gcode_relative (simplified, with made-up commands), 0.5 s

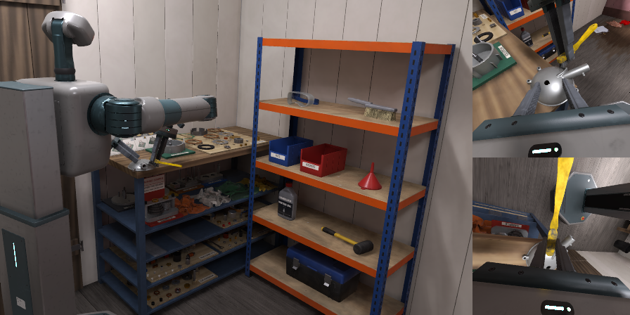R 576 81 917, -33 13 -94, -92 16 35, 21. L 558 188 906, 47 -60 -65, -78 -62 1, 58. Base. Camera -823 -1151 1470, 84 47 -28, 50 -86 4

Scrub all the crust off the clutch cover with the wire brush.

T1 G91 G1 X3.2 Y15.8 Z1.1 A0.0 B0.0 C0.0 S0.3
T2 G91 G1 X-0.2 Y0.8 Z0.0
